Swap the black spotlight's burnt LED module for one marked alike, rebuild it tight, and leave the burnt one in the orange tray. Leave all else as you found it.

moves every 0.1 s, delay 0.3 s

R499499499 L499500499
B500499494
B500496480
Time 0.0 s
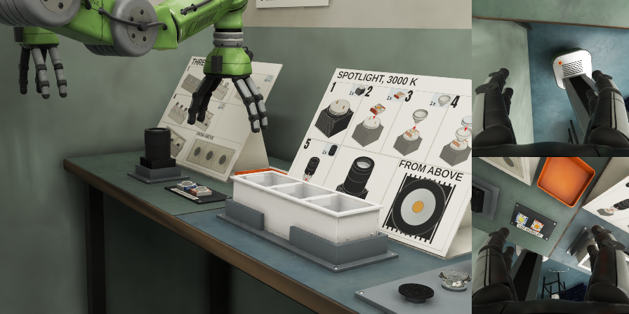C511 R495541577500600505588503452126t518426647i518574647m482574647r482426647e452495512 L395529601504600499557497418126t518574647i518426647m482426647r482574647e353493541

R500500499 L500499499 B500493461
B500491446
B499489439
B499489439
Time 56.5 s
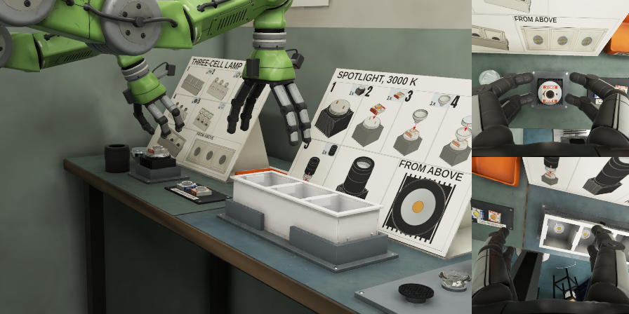C511 R514541544501600505573503432126t518426647i518574647m482574647r482426647e456493491 L458557624537589525555500417049t519534635i518469631m482469631r482531631e380504555

L499508499t500500501i500501500m500501500r500499500
L499504499t500498499i500504499m500504499r500496499
Lt500500499i500497501m500497501r500503501
hold
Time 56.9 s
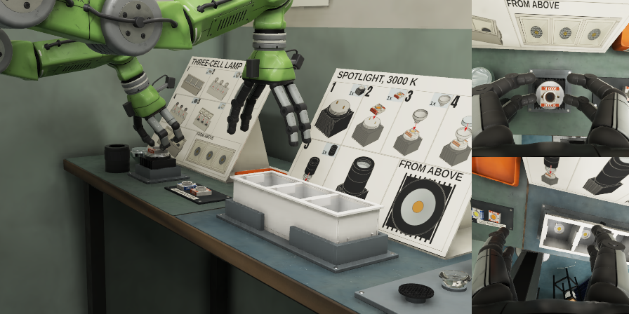C511 R514541544501600505573503432126t518426647i518574647m482574647r482426647e456493491 L458563624537589525556500417042t519530632i518472630m482472630r482528630e379506555

Lr500503501
Lt500496499i500503500m500503500r500497500
Lt500493500i500505500m500505500r500495500
hold
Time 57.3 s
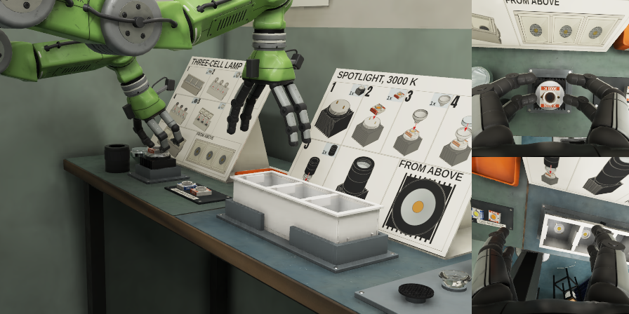C511 R514541544501600505573503432126t518426647i518574647m482574647r482426647e456493491 L458564624537589525556500417043t519530631i518471631m482471631r482529630e379507554

Li500505500m500505500r500495500
Li500505500m500505500r500495500
Lt500499500m500505500r500495500
Lt500498500i500503500r500499500
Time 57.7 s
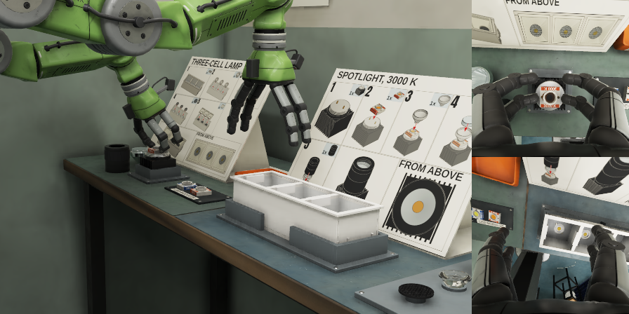C511 R514541544501600505573503432126t518426647i518574647m482574647r482426647e456493491 L458564624537589525556500417032t519524631i518475631m482475631r482525630e379507554

Lt500499500i500501500m500501500
Lt500500499i500503499m500504498r500496498
Lt500499498i500505498m500506497r500494497
hold
Lt500498499i500504499m500507498r500493498
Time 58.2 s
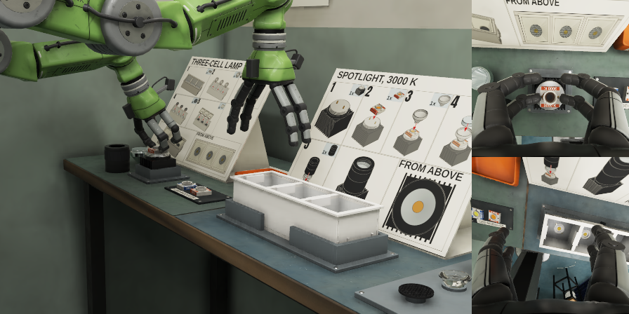C511 R514541544501600505573503432126t518426647i518574647m482574647r482426647e456493491 L458564624537589525556500417026t519522631i518480630m482478631r482523631e379507554

L499499499t500498500i500503499r500492498
L499494499t500498500i500503499m500508497
L500488499t500498500i500503499m500509497r500491497
L505482496500502500500t500500502i500494503m500502500r500498500
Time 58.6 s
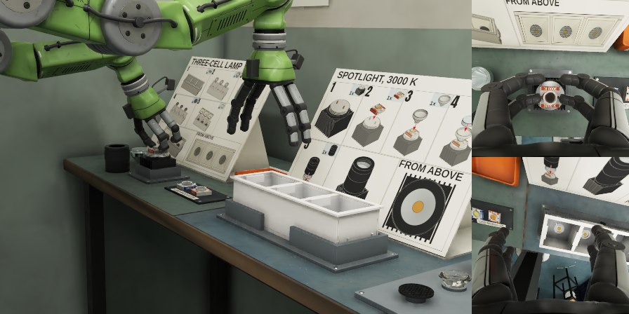C511 R514541544501600505573503432126t518426647i518574647m482574647r482426647e456493491 L458564624537589525556500417019t519520629i518485629m482478631r482522630e379507554

L511482491500504500500i500494503
L524488483500507499500t500501501i500494502m500503499r500497499
L536496475500510498500
L544502471501513498500
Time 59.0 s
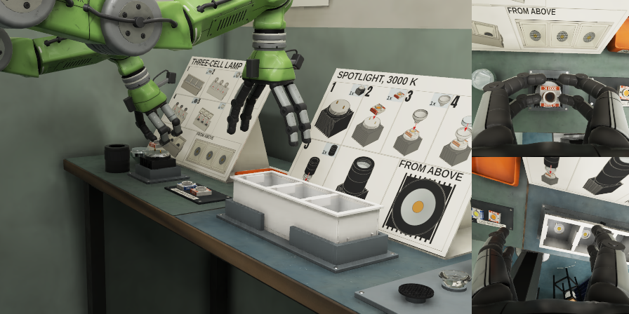C511 R514541544501600505573503432126t518426647i518574647m482574647r482426647e456493491 L460559623538589525554500416018t519519630i518485629m482478631r482522631e380506555

L546503470501514498500r500496499
L545504470500514498500m500504498
L546504470500514498500r500496498
L545504470500514498500m500505498r500495498
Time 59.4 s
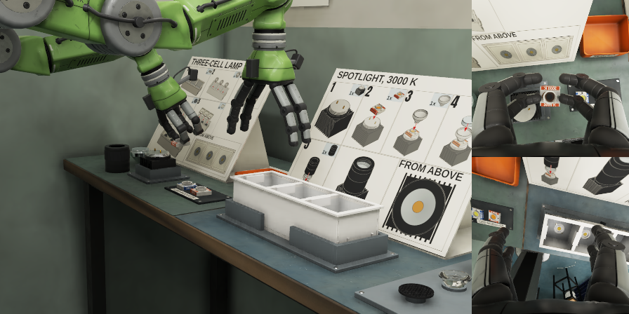C511 R514541544501600505573503432126t518426647i518574647m482574647r482426647e456493491 L477558612543588519539501408023t519520630i518480630m482478631r482522631e386505558

L545504471500513498500
L546505472500514498500
L547507475500514498500r500494497
L547509485500514498500m500506497
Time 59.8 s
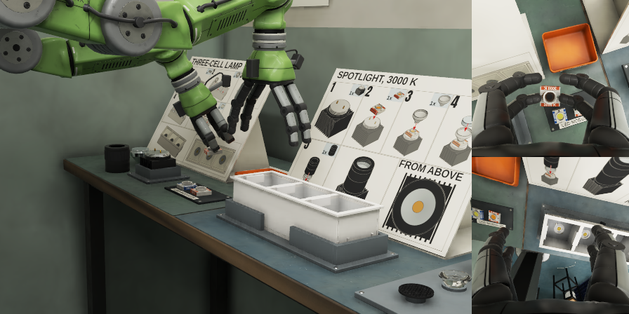C511 R514541544501600505573503432126t518426647i518574647m482574647r482426647e456493491 L496560600547588511521500402023t519520630i518480630m482478631r482522631e396505561

L544511496500512497500
L534510507500510497500
L522509513500508498500m500507497r500493497
L509505511
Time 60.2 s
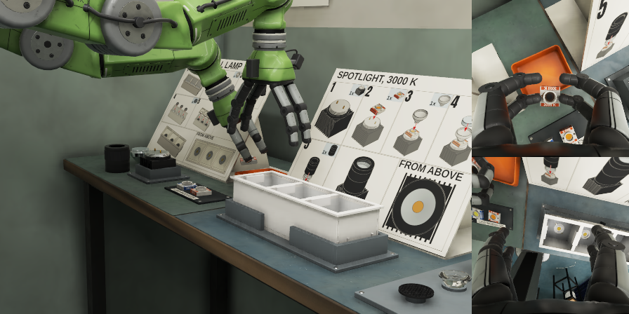C511 R514541544501600505573503432126t518426647i518574647m482574647r482426647e456494490 L516564593550587502503500400023t519520630i518480630m482478631r482522631e412503565

L502501505
Lr500492496
Lm500508496
hold
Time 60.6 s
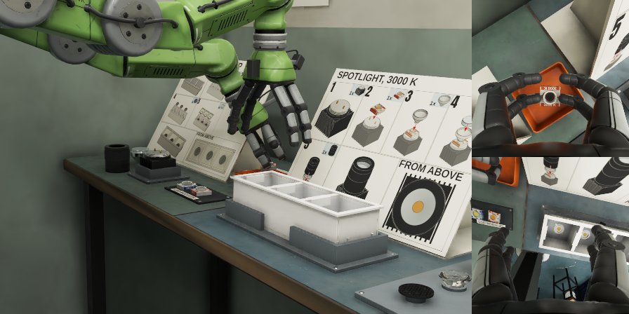C511 R514541544501600505573503432126t518426647i518574647m482574647r482426647e456494490 L522567596551586498495500400023t519520630i518480630m482478631r482522631e419501569

Lr500491496
Lm500509496
L499500501
Lr500491495
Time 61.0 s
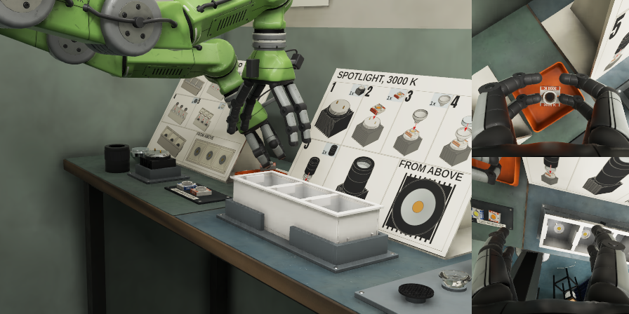C511 R514541543501600505573503432126t518426647i518574647m482574647r482426647e456493490 L522566596551586498496500400023t519520630i518480630m482478631r482522631e419501569

Lr500490495
Lm500510495
hold
L498505499
L497514499m500511495r500489495
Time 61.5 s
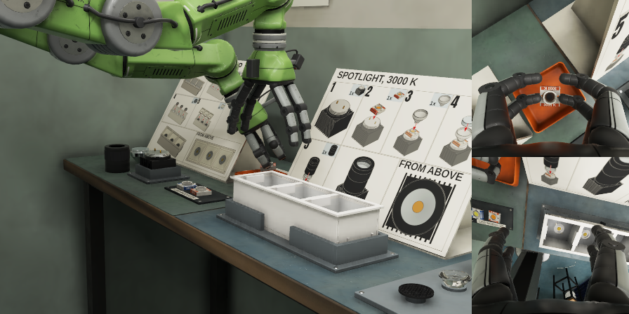C511 R514541544501600505573503432126t518426647i518574647m482574647r482426647e456493490 L522567597551586498496500400023t519520630i518480630m482478631r482522631e419501569

L497520499
L498519500
L499515500m500512494r500488494
L499510500
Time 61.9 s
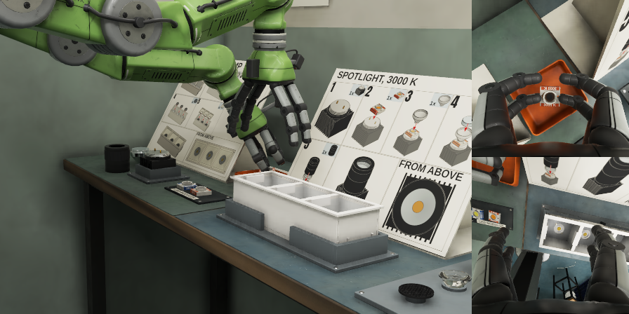C511 R514541544501600505573503432126t518426647i518574647m482574647r482426647e456493490 L521572597551586498496500400023t519520630i518480630m482478631r482522631e419502569

L499505499
L499502499
Lm500513494r500487494
hold
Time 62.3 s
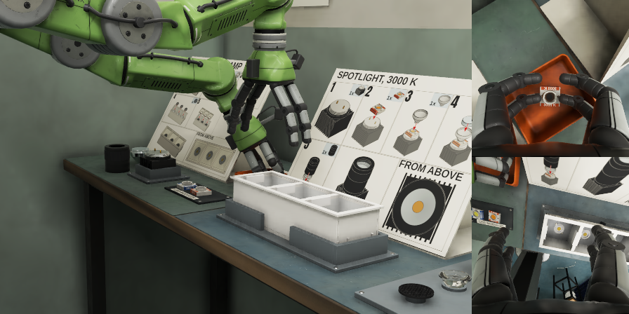C511 R514541544501600505573503432126t518426647i518574647m482574647r482426647e456493490 L521577597551586498496500400023t519520630i518480630m482478631r482522631e420503569

Lm500513493
Lm500514493r500487493
Lt500503500i500496500m500511493r500490493
Lt500509500i500491500m500504494r500496494
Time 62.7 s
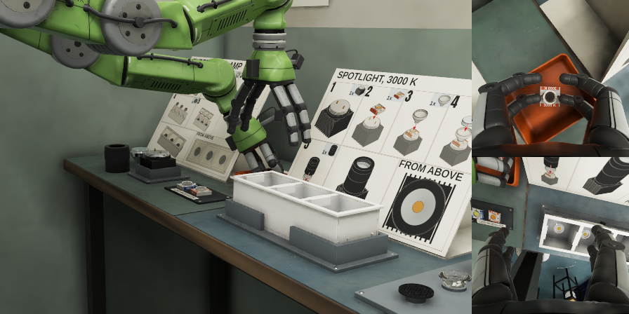C511 R514541544501600505573503432126t518426647i518574647m482574647r482426647e456493490 L521577597551586498496500400023t519520630i518480630m482478631r482522631e420503569

Lt500510500i500490500m500501495r500499495
Lm500500496r500500496
Lm500499498r500501498
Lm500497500r500502500
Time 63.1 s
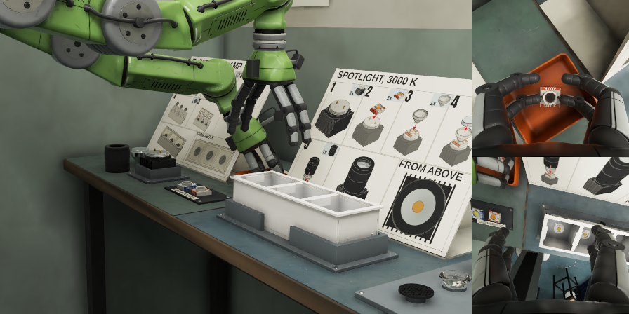C511 R514541544501600505573503432126t518426647i518574647m482574647r482426647e456493490 L521577597551586498496500400037t519527631i518474631m482478628r482522628e420503569

Lm500496501r500504501
Lm500494503r500506503
Lm500494503r500506503
Lm500496503r500504503
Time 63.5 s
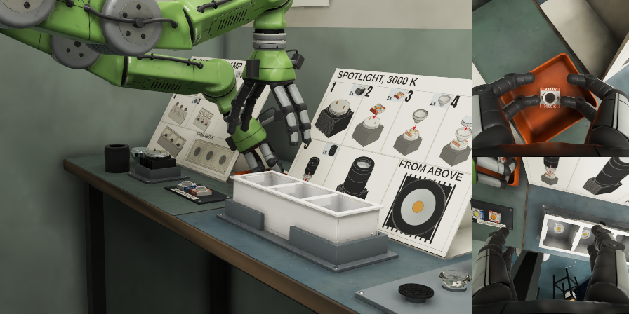C511 R514541544501600505573503432126t518426647i518574647m482574647r482426647e456493490 L521577597551586498496500400044t519530630i518470631m482476627r482524627e420503569

hold
Lm500499501
Lr500501501
L498499499
hold
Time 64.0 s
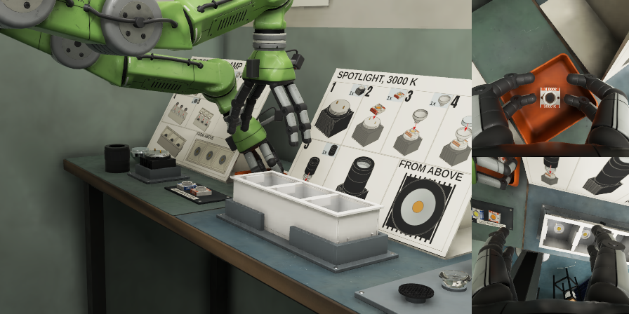C511 R514541544501600505573503432126t518426647i518574647m482574647r482426647e456493490 L521577597551586498496500400044t519530630i518470631m482470630r482530630e420503569

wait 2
L499491500
L498482498
L495475492500497500500
L488476485500493502500
